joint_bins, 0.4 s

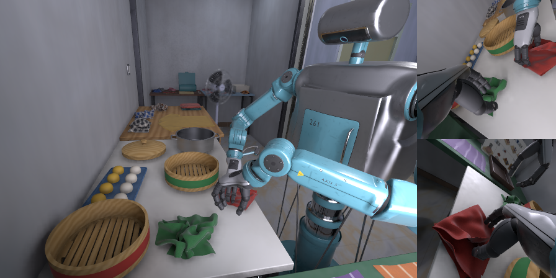R joints 33 43 -54 115 40 -59 8, 410 -125 797, -2 -2 -100, 66 75 -3, 63, tips 15 8 124, 21 86 125, 4 85 125. L joints 62 25 -61 91 61 -64 -5, 526 39 892, 0 0 -100, -51 86 0, 33, tips 15 -23 124, 21 -71 125, 4 -71 126. Torso joints 305. Base. Camera 793 428 1274, -41 -84 -36, -90 42 3

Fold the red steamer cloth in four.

127 129 129 128 129 131 128 149 128 133 128 128 123 128 128 123 129 128 128 128 128 128 128 128 89 128 128 128 128 128 128 128 128 128 128 128 128 128
